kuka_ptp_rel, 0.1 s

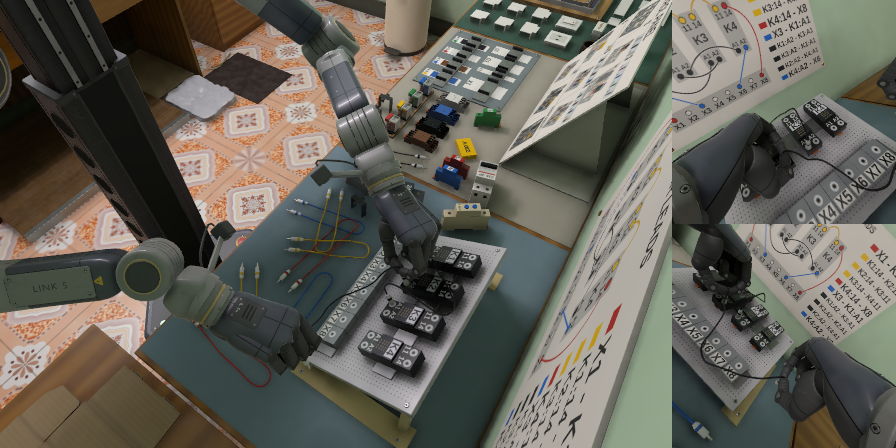R joints 67 51 -103 104 9 -40 43, 548 -171 108, 40 3 -92, 88 28 39, 0, tips 18 39 107, 20 50 108, 6 45 62, -10 43 56, -22 42 51. L joints 35 44 -77 84 24 -37 38, 604 20 109, 27 -35 -90, -90 23 -36, 0, tips 19 -39 106, 20 -50 107, 7 -45 63, -10 -43 56, -22 -42 51. Torso joints 612. Base. Camera 746 -315 734, -37 46 -80, 82 58 -5

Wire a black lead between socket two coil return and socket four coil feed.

R: PTP_REL {A1 0.06, A2 -0.02, A3 -0.04, A4 0.05, A5 -0.04, A6 0.00, A7 0.00}
L: PTP_REL {A1 0.03, A2 -0.04, A3 -0.01, A4 0.06, A5 -0.05, A6 -0.02, A7 0.01}
L: GRIP(0.6)
L: SET_thumb({thumb_x -1.0, thumb_y 10.7, thumb_z 4.5})
L: SET_index({index_x -2.1, index_y -11.9, index_z 5.5})
L: SET_middle({middle_x -1.0, middle_y 1.0, middle_z 4.0})
L: SET_ring({ring_x 0.0, ring_y 0.0, ring_z 2.0})
L: SET_little({little_x 0.0, little_y 1.0, little_z 4.0})
